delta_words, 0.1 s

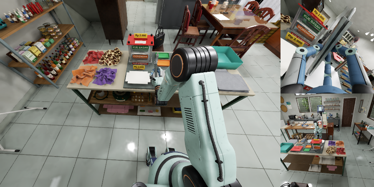R 128 505 547, -2 -12 99, 98 -18 0, 20, tips 0 -22 147, 13 10 144, -13 9 144. Base. Camera 1507, 0 84 55, 100 0 0

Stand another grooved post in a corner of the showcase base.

R left 2 down 7 near 4 tipaway 1 ccw 1 close 15t500510496i498494498m500495499 B500500500
